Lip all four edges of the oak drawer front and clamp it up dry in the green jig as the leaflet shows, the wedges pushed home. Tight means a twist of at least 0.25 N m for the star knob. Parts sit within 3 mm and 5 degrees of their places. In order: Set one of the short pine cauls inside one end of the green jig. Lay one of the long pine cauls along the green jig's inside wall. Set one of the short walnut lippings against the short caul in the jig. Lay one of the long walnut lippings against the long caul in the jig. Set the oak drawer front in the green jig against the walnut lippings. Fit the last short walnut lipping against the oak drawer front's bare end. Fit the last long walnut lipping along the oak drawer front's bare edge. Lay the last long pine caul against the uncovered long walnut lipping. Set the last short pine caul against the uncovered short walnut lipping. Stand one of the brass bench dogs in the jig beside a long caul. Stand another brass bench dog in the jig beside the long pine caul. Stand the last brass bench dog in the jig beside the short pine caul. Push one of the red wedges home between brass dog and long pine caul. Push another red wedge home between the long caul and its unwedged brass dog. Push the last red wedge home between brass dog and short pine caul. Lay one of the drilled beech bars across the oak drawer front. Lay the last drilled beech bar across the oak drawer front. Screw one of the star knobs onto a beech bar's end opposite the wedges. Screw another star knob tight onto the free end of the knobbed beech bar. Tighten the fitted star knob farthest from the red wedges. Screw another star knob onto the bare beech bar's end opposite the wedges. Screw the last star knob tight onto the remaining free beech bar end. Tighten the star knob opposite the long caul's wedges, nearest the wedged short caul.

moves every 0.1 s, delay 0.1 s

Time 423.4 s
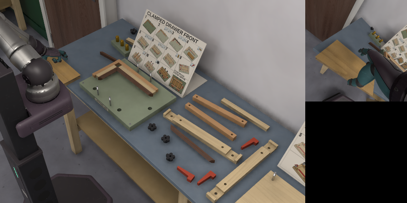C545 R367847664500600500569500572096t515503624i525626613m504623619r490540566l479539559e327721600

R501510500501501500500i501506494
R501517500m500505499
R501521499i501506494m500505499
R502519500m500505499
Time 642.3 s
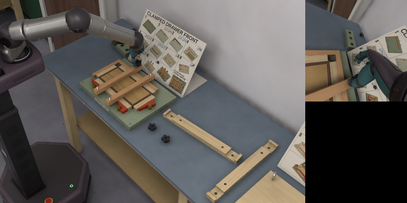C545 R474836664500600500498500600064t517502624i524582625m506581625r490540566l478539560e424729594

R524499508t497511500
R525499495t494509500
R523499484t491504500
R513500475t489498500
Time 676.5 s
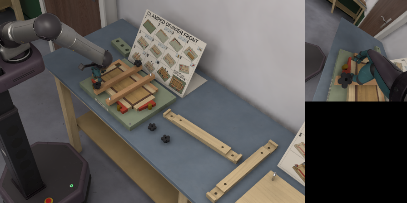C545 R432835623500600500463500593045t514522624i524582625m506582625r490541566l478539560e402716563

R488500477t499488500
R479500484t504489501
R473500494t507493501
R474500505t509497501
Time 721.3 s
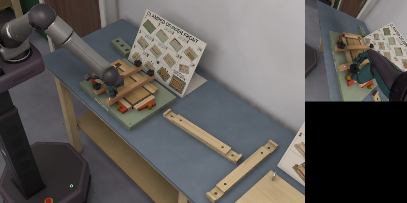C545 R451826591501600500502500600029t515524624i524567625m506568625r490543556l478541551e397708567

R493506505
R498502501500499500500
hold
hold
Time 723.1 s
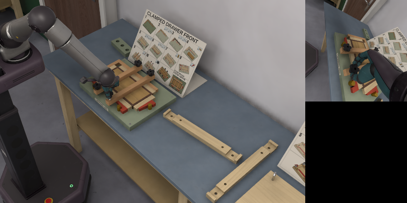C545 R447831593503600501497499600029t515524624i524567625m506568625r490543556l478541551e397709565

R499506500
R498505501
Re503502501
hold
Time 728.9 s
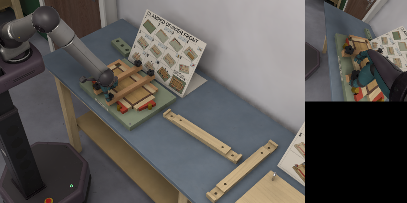C545 R443836598500600500497500600064t510503624i524582625m506582626r490540566l479539559e400710567

R508499524t505506501
R517499517t502508500
R524499509t498510500
R526500496t494509500
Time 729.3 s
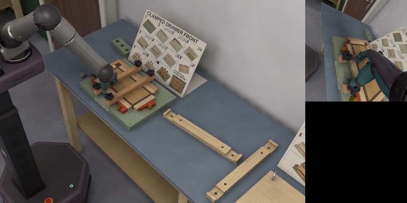C545 R444836606500600500498500600063t523504624i524582625m506582626r490540566l479539559e402710570

R524500485t492505500
R515501476t489499500
R504502471t488492501
R491502473t491486501
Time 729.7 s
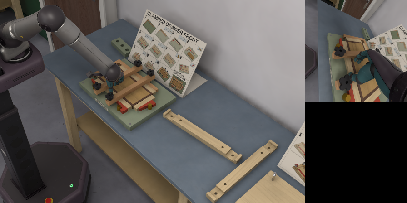C545 R451835604500600500498500600043t519524623i524582625m506582626r490540566l479539559e405713570

R482501478t497483501
R483501487t504484501
R489500494t508490501
Rt508495500
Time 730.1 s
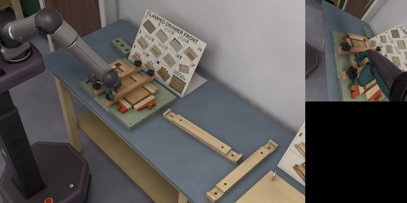C545 R448836597500600500497500600058t507509624i524582625m506582626r490540566l479539559e402712567

Rt506499500
Rt504503500
Rt501506500i500495500m500495500
R499498497t500502500
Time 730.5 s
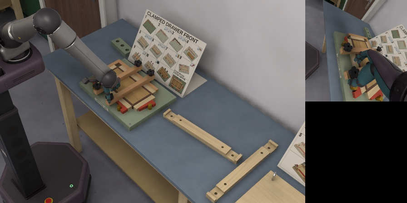C545 R447836596500600500497500600063t515504624i524582625m506582626r490540566l479539559e401712566

R499497494i500495500m500495500
R499496492i500495500m500495500
R499497492i500495500m500495500
R499497494i500495500m500495500
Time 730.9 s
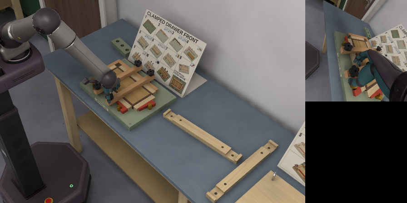C545 R447835595500600500497500600054t515506624i524575625m506576626r490540566l479539559e401712566

Ri500495500m500495500
Ri500495500m500494500
Ri500495500m500494500
Rt500503501i500499500m500499500
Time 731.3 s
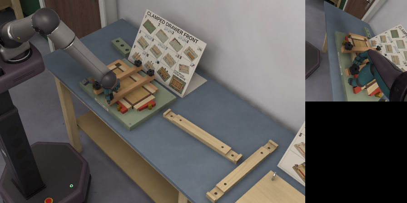C545 R447835593500600500497500600048t515506624i524569626m506569626r490540566l479539559e400712566

R499500500t500512500i499496499m500496498r500500499l500500499
Rt501524498i499491497m500491496r500500497l500500498
Rt502533493i498485495m499485493l501500497
Rt502528493i498485495m499485494r500500497
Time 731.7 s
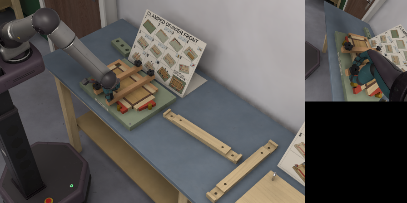C545 R447835593500600500497500600034t515518624i524567625m506567625r490540564l479539558e400712566

R500499499500502500500t502531491i497480494m499481493r500500497l501501497
R500499500500513500500
R500499500500527500500i498480494r500500497l500500498
R500499499500540500500t502532491l500500498
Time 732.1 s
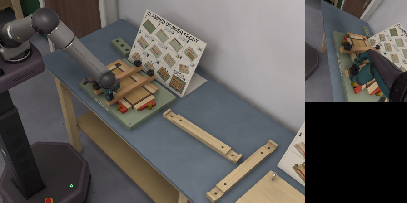C545 R447835594500600500505500600033t515518624i523566625m506565625r490540560l479540555e400712565

R500499498500548500500r500501497l500500498
R501500498500552499500
R500500498499553499500t503533490i497482494l500501499
R499501498499553500500r499501499l500501499
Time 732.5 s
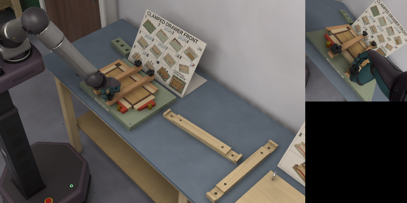C545 R448835594500600501557499582033t515518624i524565625m506565625r490541558l479540552e392708561

R497501498499551501500
R497500497500550501500e452557436
R497499496500550501500r500501499l500501499e471552455
R498499496500550500500e497532482
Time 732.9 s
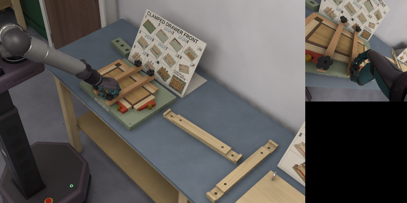C545 R448835593499600500593501536032t514519624i524566626m506566626r490542557l478541552e377718543

R497500497500549499500t504530491i497480493m499480491r500501499e520510504
R497500498499548499500e536493521
R496500498499548500500e544488530
R496499499499548500500e543496528
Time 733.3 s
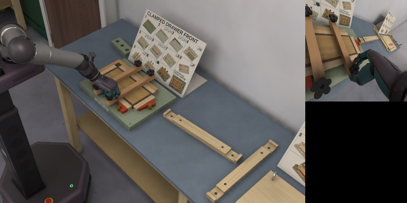C545 R448835593500600500598500479033t517519624i524566626m507566625r490543556l478542551e380725540

R496499499500548500500e540506523
R496499499500547500500e537513521
R495499500500547501500e534516519
R495499500500547501500t500531490m498482492e531518518
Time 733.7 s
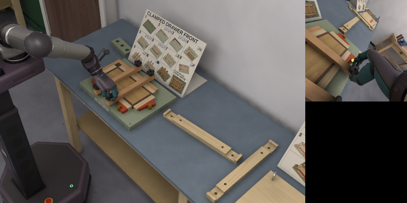C545 R448835592501600500571500430033t517518624i524566626m507565625r490543556l478542551e394726548

R495499501500547501500e529519518
R495499501500547501500e525518515
R495499501500547501500e522520513
R495499502500547501500e519520511
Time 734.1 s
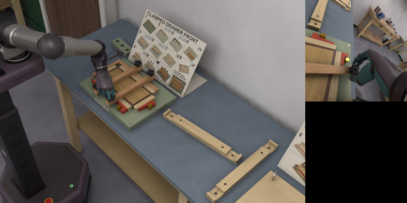C545 R448835592501600500523500403033t516518624i524566626m505565625r490543556l478542551e404732554

R495499502500547501500e516520509
R495499502500547501500e512519506
R495499503501547501500e510519505
R495499503501548501500e507512504
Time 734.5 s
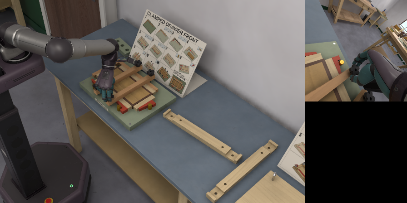C545 R448835591501600499469499405033t513517624i524564625m505565625r490543556l478542551e409739557

R495499504501548500500t506533491i497483494e506504506
R495499505501548500500
R496499505501546500500t510534491m500481492
R496499505501538500500
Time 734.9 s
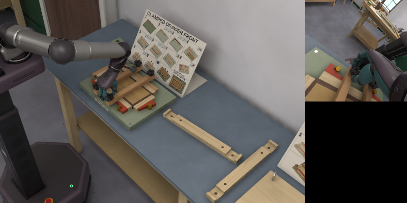C545 R447835591501600499423500436032t510518624i525562625m506566626r490543556l478542551e411741559

R496499506501529500500
R497499507501521500500t507527492m497478490
R497499508502518500500
R497499508502517500500
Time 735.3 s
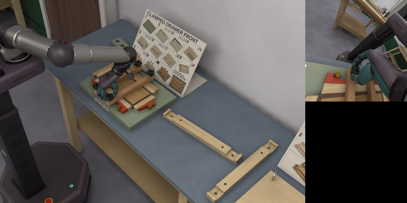C545 R447835590500600498407499464026t512522624i524559624m509567626r490543556l478542551e411743557

R498499508502517500500t510528492i497489496
R499499507501513500500
hold
hold
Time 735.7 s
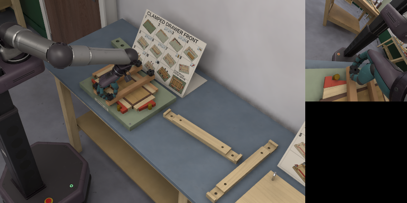C545 R446835592499600499402499480026t514522624i524559624m506565626r490543556l478542551e410744556

hold
R499499501500500500500
hold
hold
hold
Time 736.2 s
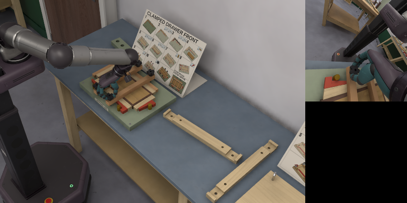C545 R446835592499600499402499480026t514521624i523559624m506565626r490543556l478542551e410744556

R499499500500500500500t509529491
hold
hold
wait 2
R499499501t505515497i499495498m500489495
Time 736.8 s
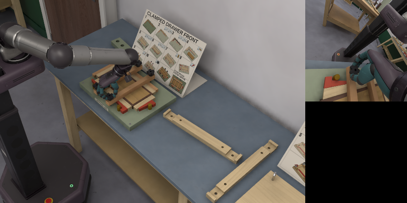C545 R446835592499600499402499479026t514521624i523559624m506565626r490543556l478542551e410744556

R500500503501503499500t501500500i500499500m500499500
Rt500498500i500502500m500502500
Rt500496500i500504500m500503500
R499500503t501491500i501515500m500511499r500499502l500499501
Rt501489500i501522501m500515499r500497503l501497503
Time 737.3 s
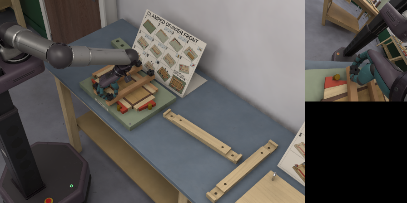C545 R447835592500600500402500481031t513519624i524561624m506569626r490543556l478542551e410745556

Rt501496500i499520500m500511499r500498506l501498505
Ri499507500m500503499r500499504
R499499500t501503500i499499500m500499500l500500502
Rr500500502l500500502
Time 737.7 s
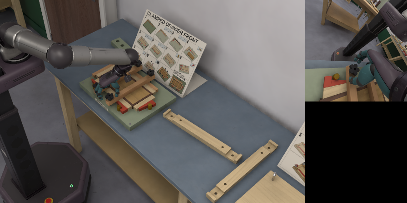C545 R447835592500600500402500481056t514511624i524583625m506582625r490540561l479539555e410745556

Rr500500502
Rr500500502
Rr500500502l501500502
Rr500500502
R499499500500495500500r500500502
R499499500500485500500l500500501
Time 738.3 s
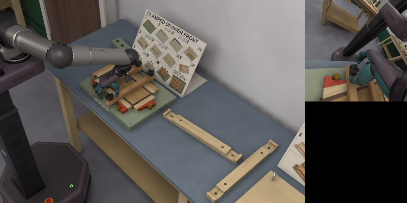C545 R447835592500600500402500481053t515513624i523580625m506581625r490540565l479539559e410745556

R499499500500471500500
R499500500500459499500
R499500500500452499500
R499499501499448500500e502486508
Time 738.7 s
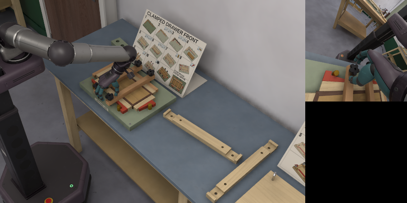C545 R447835592500600500411500455053t515513624i523580625m506581625r490540566l479539560e411742558

R499499500499447500500
R499499501499447500500
R500499500500447500500
R499499500500447500500e488480495
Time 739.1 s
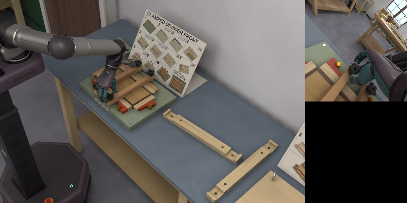C545 R447835592500600500455500411053t515513624i523580625m506581625r490540566l479539560e411737560

R499499500500447500500
R499499500500447500500e480480488
R499499500500447500500
R499499500500447499500e472480483
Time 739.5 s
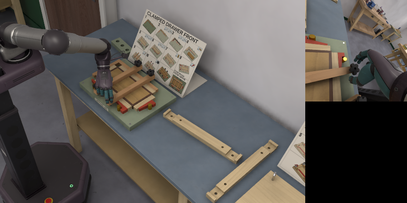C545 R447835592500600500517500401053t515513624i523580625m506581625r490540566l479539560e406730558

R499499500500452499500
R499499500500461499500e474487484
R499499500500473500500
R499499500
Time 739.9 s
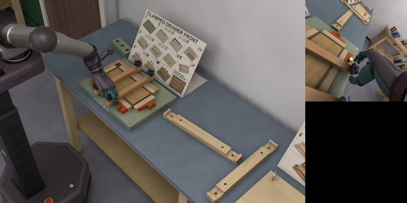C545 R447835592500600500569500427053t515513624i523580625m506581625r490540566l479539560e397723553

hold
hold
hold
Rt500505500i500495500m500495500
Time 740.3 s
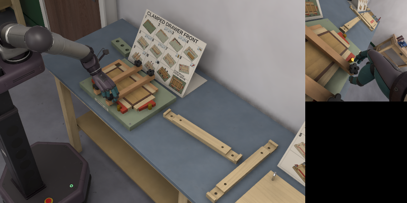C545 R447835592500600500577500436053t515513624i523580625m506581625r490540566l479539560e395722552

hold
Ri500495500m500495500
Rt500504500i500496500m500495500
R499500501500499500500i500496500m501495500
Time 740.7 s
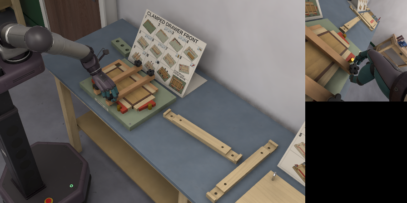C545 R447835592500600500577500436042t515518624i523575625m506575625r490540566l479539560e395722552

Rt500503500i500496500m501495500
Rt500503500i500496500m500495500
R499499500t500504500i500501500m500495500
Rt500499500m500495500
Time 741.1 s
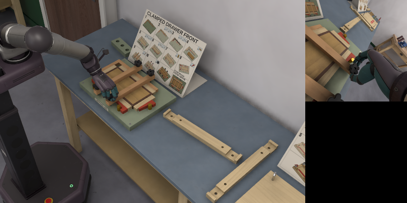C545 R447835592500600500577500437035t515521624i524572625m506569625r490540566l479539560e395722552

Rm500495500
Rt501512498i500493499m499495498r500500499l500500499
Rt502524494i499487497m499490495r500500497l501500497
Rt501521495i499490498
Rt502521495i499490498m500490496r500500497l501501497
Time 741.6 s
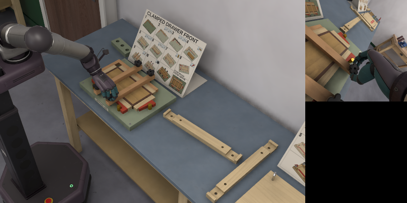C545 R447835592500600500578500437031t515523624i524571625m506566625r490540565l479539558e394722552

Rt503523493i499488497m500489495r500500497l501501497
Rt504526492i498486497m499487495
Rt505529490i498485496m499486494r500500497l500500498
Rt505530489i498484495m499485493l500500498
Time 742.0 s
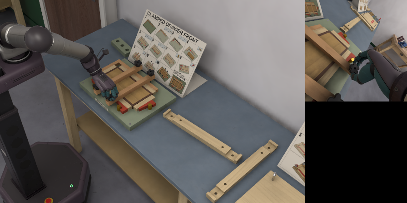C545 R447835592500600500578500437029t514525624i524571625m506566625r490540561l479540554e394722551

Rr500501497l500500498
Ri498484496l500501498
hold
Rt506530490m499485494r500501499
hold
Rt507530489r499501499l500501499
R499499500500503500500
R499499500500514500500
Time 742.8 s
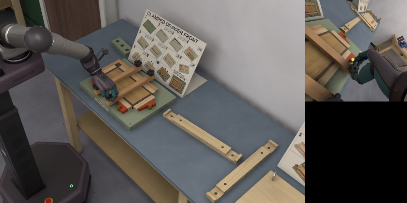C545 R447835592500600500578500437028t513525624i524571625m506566625r490542557l478541551e394722551

R499499500500528500500e519511509
R499500500500541500500
R498500499500549500500t511530489r500501499
R497499499500552500500t516530489m499482492e526521515
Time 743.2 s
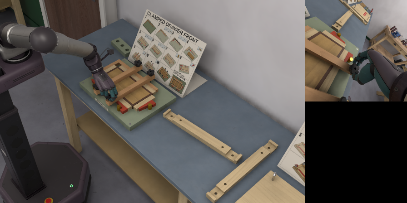C545 R448835592500600500559500419028t507525623i525569625m506567625r490542556l478542551e399725554

R497499501500551500500t512530490m499484493
R502499502500541500500t511532489i498486496m500482493
R502499502500531501500
R501498501500523500500t516525491i496484495m500486495
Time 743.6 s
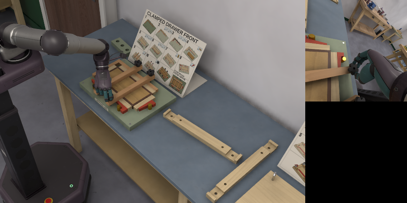C545 R446835592500600500506500400013t502535620i525565624m506560623r490543556l478542551e407731558

R501499501500519500500e506509502
R501499502500518500500
R501499502501520500500t521523492i495483495m499486494
R501499502501529500500
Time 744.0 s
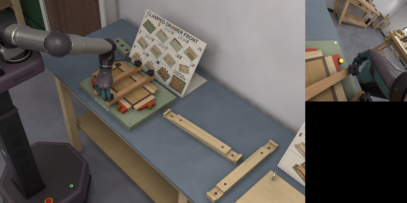C545 R446835591500600499481499402010t498537619i525565625m507559624r490543556l478542551e409734560

R501499503501539500500e506515501
R501500503501546500500t522518494i496482493m498484492
R503501504500547499500t517517494i498485494m498486493
R505500503500547499500e501518494
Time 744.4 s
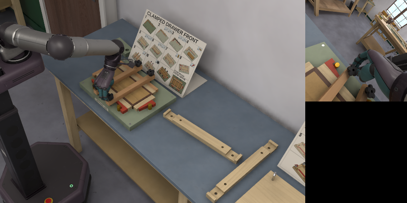C545 R445835591499600500444499417002t501544618i523562625m508559625r490543556l478542551e411738560

R507500501500547499500t514515494i499487496m497483492
R506501501501547499500
R506501501500547498500t511508498
R506501502500547498500
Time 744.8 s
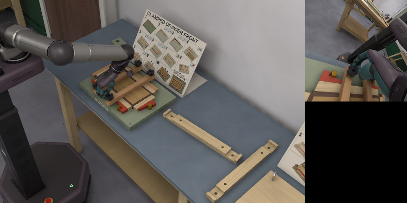C545 R445835592498600500408498460000t506554615i524557624m509560625r490543556l478542551e411743557

R506501502500545498500
R506501503501532498500
Rt511507497i497488495m495478490
hold
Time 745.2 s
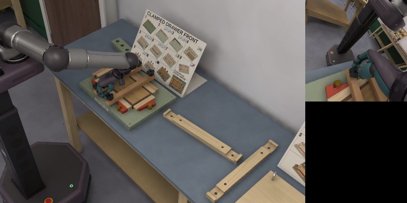C545 R445835592498600499401498510000t506557614i524554623m510561626r490543556l478542551e407746552

hold
Rt511507497i496489496m494477490
R501500501500500500500
hold
